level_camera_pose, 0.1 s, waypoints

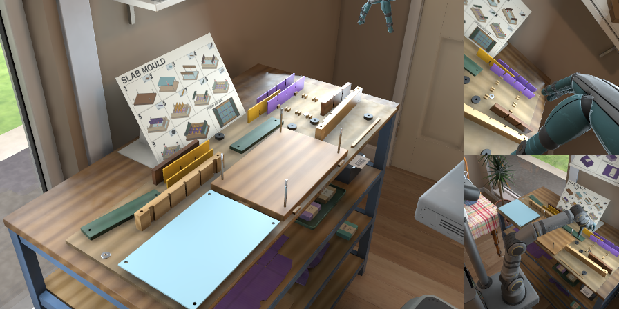R 412 521 1436, 0 100 0, -69 0 72, 81, tips 13 -10 103, 18 89 104, 3 90 105. Base. Camera 879, 0 56 83, 100 1 0
R603630609500600500431500572081t500500500i500500500m500500500 B500500500

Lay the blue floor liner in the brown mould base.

R603630610500600500431500572081 B488520506
